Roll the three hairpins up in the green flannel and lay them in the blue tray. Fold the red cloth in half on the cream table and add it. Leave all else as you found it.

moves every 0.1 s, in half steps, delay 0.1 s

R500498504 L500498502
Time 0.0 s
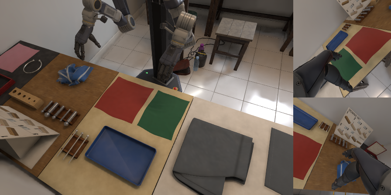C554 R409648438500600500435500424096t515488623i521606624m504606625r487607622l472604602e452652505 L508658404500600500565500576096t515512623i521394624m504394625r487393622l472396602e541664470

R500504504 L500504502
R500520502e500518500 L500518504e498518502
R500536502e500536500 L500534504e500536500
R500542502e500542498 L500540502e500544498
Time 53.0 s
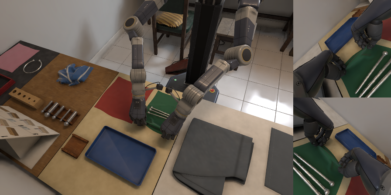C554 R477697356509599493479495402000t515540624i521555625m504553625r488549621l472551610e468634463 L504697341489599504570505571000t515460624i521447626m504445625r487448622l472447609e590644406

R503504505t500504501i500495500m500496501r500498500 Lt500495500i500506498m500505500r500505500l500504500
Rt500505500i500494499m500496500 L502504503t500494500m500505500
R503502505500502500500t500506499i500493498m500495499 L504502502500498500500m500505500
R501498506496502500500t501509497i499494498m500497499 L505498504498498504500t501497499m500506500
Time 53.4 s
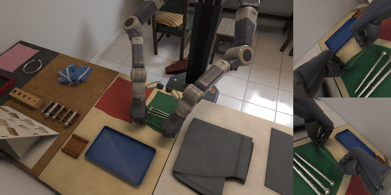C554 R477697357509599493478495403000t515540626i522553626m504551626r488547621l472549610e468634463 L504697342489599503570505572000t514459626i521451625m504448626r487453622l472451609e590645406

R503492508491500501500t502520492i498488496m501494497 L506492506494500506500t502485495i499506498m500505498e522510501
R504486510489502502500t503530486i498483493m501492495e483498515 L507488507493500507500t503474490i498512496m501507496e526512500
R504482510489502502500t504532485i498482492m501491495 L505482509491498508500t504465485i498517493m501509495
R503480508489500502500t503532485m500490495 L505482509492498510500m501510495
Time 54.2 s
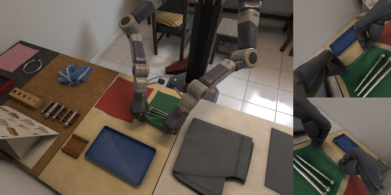C554 R478693358507598481477483404000t513544624i523553626m503552626r488547621l472549610e463635469 L505693343480598495568518571000t513456625i520451625m504449626r487453622l472451609e599650408

hold
hold
R506492513494502501500 L506494510495500503500
R512488523489502502500 L513488520491498508500
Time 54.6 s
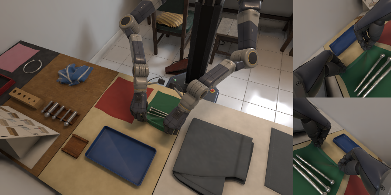C554 R478692359506598479477481405000t513544624i523553626m503552627r488547621l472549610e462635471 L505692344479598494568519571000t513456625i520451625m504449626r487453622l472451609e600651408

R516486530486502504500e486518534 L516484530489498509500
R518486533484502505500 L518484533487498510500
R521492538483500503500 L521492538489498512500
R522498543483500503500 L524502542489500512500
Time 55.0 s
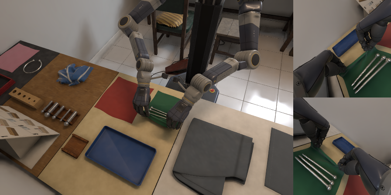C554 R482690365503595468477470408000t513544625i523553626m503552627r488547621l472549610e459642480 L509690350472595485564531570000t513456625i520451625m504449626r487453622l472451609e608660416

R523504545485502502500 L523508545490500511500
R523510545487502501500e514552550 L523510545490498511500
R522512543489502502500e517544546 L524514542493498507500
R523510540492500503500 L521516538494500506500
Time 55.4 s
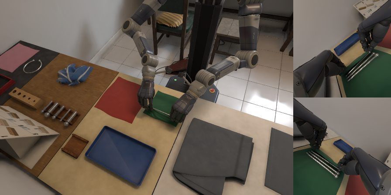C554 R487691374501591458476460412000t513544625i523553626m503552627r488547621l472549610e463654492 L514692359465591478561540568000t513456625i520451625m504449626r487453622l472451609e614670429

R519508535 L518510533
R516506530 L516506530
R514504527500500500500 L515504528e510510524
R513504525i498490496r500501500 L514504527t505468486i499516493e511510521
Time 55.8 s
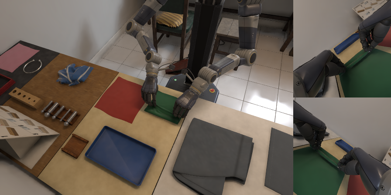C554 R490693381500590457476458412000t513544625i523553626m503552627r488547621l472549610e465659499 L517694366463590476560542568000t513456625i520451625m504449626r487453622l472451609e617674437

R511502517t502503499i498499499m500503499r499509502l498508502 L509502518t504483493i500504498m500500498r499491501l498492502
R505498509t501482501i499518501m500514499r499522502l497524502 L505500509t502512500i501482502m500480501r499479502l497480503
R502498503502500499500t502467500i499526500m501531500r499530501l500532500 L502498503501500497500t502527500i502467501m500470500r498466500l500468500
R501498502t501468500i499526499m501525500r500528499 Lt502534500i501470499m500476499r500474499
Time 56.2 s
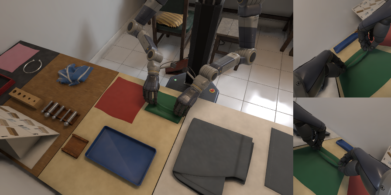C554 R492693383501590457476458412025t515528626i522569627m503568626r486568624l470572612e466660501 L519694368464590477561542568018t515466625i522435627m504431627r486431624l470430612e618675439

Ri499516498m501516499r501516498l501512498 L501498502t500525499i499481498m500485498r502486498
R502496503503500501500t500493499i500507499m500505499r501507498l502507498 L502498503r502494499l502493498
Rr501502499 L502498503502500499500
L502498503t500504500
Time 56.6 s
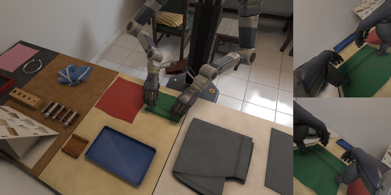C554 R492693384501591458476460412059t515510624i521584626m504584625r487584621l472586609e465659500 L519694368465591477561541568058t515488624i521416625m504416625r488416622l473414609e618675439

R501498502 Lt500504500l500499500
Lt500504500
R502496503502500499500 L502498503502500499500
L502496503t499503500
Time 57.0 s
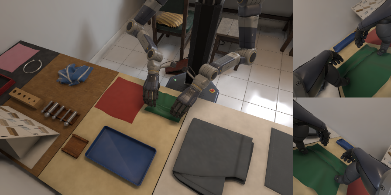C554 R492692384501591459476460411060t515510624i521584626m504584625r488585621l473587609e465659500 L519693369465591478561540568060t515491624i521416625m504416625r488415622l473413609e618675439

hold
R501496502 L501496502t499500500
R501492502504498500500 L501494502502500496500t500498500
R502490503506498499500 L502490503504502495500
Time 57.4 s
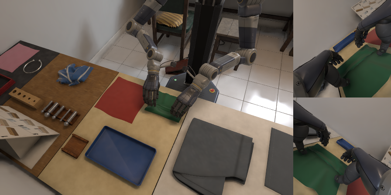C554 R492692384501592460476462411060t515510624i521584626m504584625r488585621l473587609e464658500 L519693369466592479562538569062t515492624i521416625m504416625r488415622l473413609e617674438

R504488502508500497500 L502486503506502494500
R504486502509500499500 L502484503506500494500
R501484502509498499500 L501482502506500494500
R499484503509498499500 L501482502506502494500
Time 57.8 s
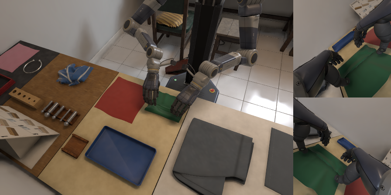C554 R492689384503594466477468408060t515510624i521584626m504584625r488585621l473587609e461653496 L519690369470594483564532570060t515491624i521416625m504416625r488415622l473413609e617672433

R502484503509500499500e483472480 L502482503506502494500
R503486505510500496500 L502484503507500493500
R504488507510498496500 L504486507507500493500
R506490513511498498500 L506488513507500493500
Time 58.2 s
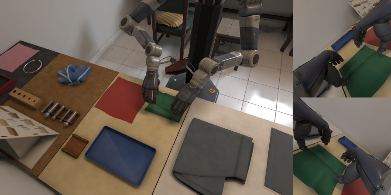C554 R493686385505596473477475406060t515510624i521584626m504584625r488585621l473587609e457648493 L520687370475596488566525571060t515491624i521416625m504416625r488415622l473413609e616670429

R510490524515498498500 L512490523511500491500
R515492535517496497500 L520492532513500487500
R515494540518496496500 L524494539515500486500
R514496541520496497500e486476497 L525496541515500486500e505492492
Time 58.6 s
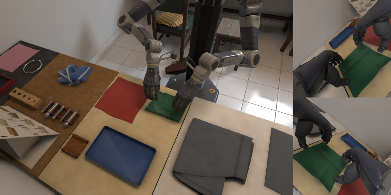C554 R495685392508599486478488403060t515510624i521584626m504584625r488585621l473587609e455644493 L524685377484599498568513573060t515491624i521416625m504416625r488415622l473413609e616669427

R514496541520494497500 L525496541515500486500e505492490
R514498541520496497500 L524498539515500486500
R513496537517496497500 L521498534513500487500
R511496529514496496500 L517496527511502491500
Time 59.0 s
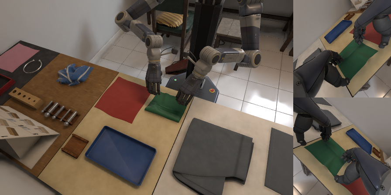C554 R498685401510599500482502402060t515510624i521584626m504584625r488585621l473587609e453640493 L529685385494599508568498573060t515491624i521416625m504416625r488415622l473413609e616668426

R508498516 L511496517
R503498505503500501500 L504498507502500499500
hold
hold
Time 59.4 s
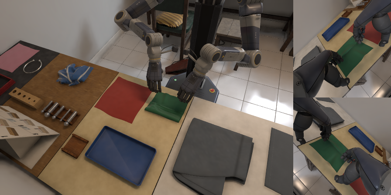C554 R499684403511599503482505402060t515510624i521584626m504584625r488585621l473587609e453640492 L530685388496599511568495573060t515491624i521416625m504416625r488415622l473413609e616668426

R501500502
hold
Le508490486
Le522474467
Le530462458
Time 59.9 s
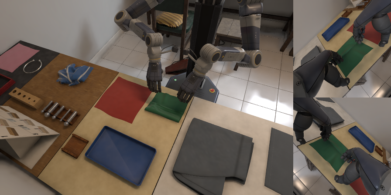C554 R499684404511599503482505402060t515510624i521584626m504584625r488585621l473587609e453640492 L530685388496599511568495573060t515491624i521416625m504416625r488415622l473413609e619665422

Le531456455
Le530450453
L501498502500500500500e527444453
Le525440454
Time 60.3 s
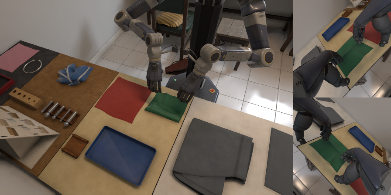C554 R499684403511599504482505402060t515510624i521584626m504584625r488585621l473587609e453640492 L530685388496599511568495573060t515491624i521416625m504416625r488415622l473413609e626655412

Le521436454
L501500502e516434457
Le508456474
hold
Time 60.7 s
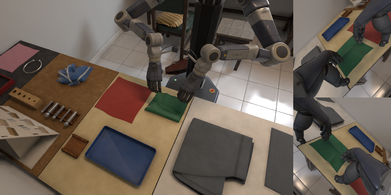C554 R499684403511599504482505402060t515510624i521584626m504584625r488585621l473587609e453640492 L530685387496599511568495573060t515491624i521416625m504416625r488415622l473413609e629642404

hold
hold
R500506493 L500506496
R499514487 L500512488
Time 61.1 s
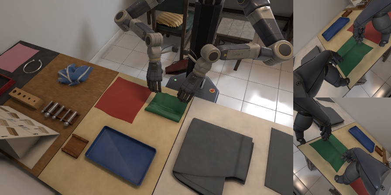C554 R499685403511599503482505402060t515510624i521584626m504584625r488585621l473587609e453640492 L530685387496599511568495573060t515491624i521416625m504416625r488415622l473413609e629642404

R498516482 L498516485
R499518484 L499518487
R499524491499500498500 L500524493
R499530498e506508501 L500528500
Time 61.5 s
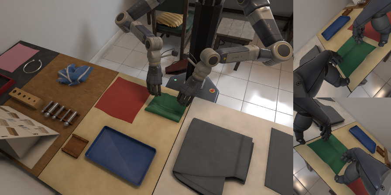C554 R499689399511599504482506402060t515510624i521584626m504584625r488585621l473587609e454642490 L530689384496599511568495573060t515491624i521416625m504416625r488415622l473413609e629644405

R499530503 L499528503
R501526502 L501526502
R502522503 L503522505
R505516509 L506514510e504502502
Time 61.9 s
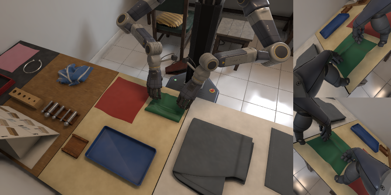C554 R498695399512599503482505402060t515510624i521584626m504584625r488585621l473587609e456644491 L530695384496599511568495573060t515491624i521416625m504416625r488415622l473413609e629647407

R509508518 L511508517
R513504529 L513504525
R517502534 L513504529
R517504534 L515504531500498500500
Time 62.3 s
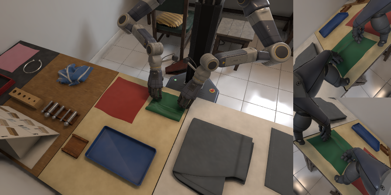C554 R500697403512599502482504402060t515510624i521584626m504585625r488585621l473587609e456646495 L532697388495599510568496573061t515491624i521416625m504414625r488415622l473413609e632648409

R513506529498502501500e500508519 L514506527497498502500m501502501
R512506523492502503500m500498500 L512506523494498506500
R510508520487502501500 L510508520491500508500m500503501
R508510516483502503500 L508510516487500510500
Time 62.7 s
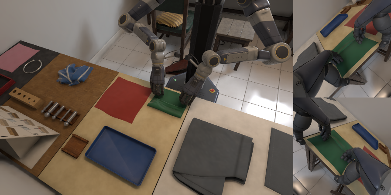C554 R503697408510599497481499402061t515509624i521584626m504586625r488585621l473587609e457650501 L534697392491599506567502574061t515491624i521416625m504414625r488415622l473413609e636652414

R507510515483502503500m500497501 L507512515487498513500m500504500
R508510514482502502500 L507512515487498513500
R508510516480502503500 L507512515489498512500m500505500e521522538
R508512516482502504500m500496500 L507512515489498512500
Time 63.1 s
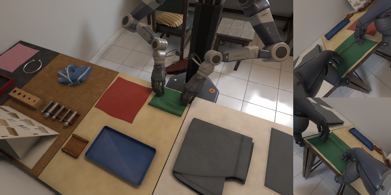C554 R504698410507598482480484403061t515509624i521584626m504586626r488585621l473587609e461656511 L535699394481598494566517573061t515491624i521416625m504414625r488415622l473413609e642658423

R508512514483502503500m500495500 L508512516487498513500
R509510515482502502500 L508512516487498513500m500506500
R509510518482502502500 L508512516487498513500
R508510516482502502500m500495499 L508512516489498512500m500506499
